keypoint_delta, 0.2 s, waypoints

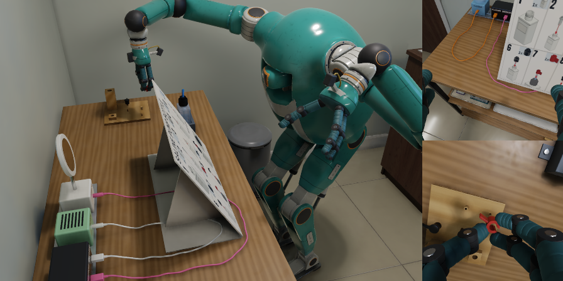R -254 616 1316, 2 100 -3, 51 -3 -86, 3, tips 0 -12 145, 12 11 148, -12 4 145. L 203 486 759, -68 61 -41, -50 3 87, 126, tips 0 75 145, 12 -74 147, -12 -74 147. Base. Camera 1542, -1 55 84, 100 2 0

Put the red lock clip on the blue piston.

R533474476502500495501501505t500505498i500492497m500500500 L500500500 B500500500
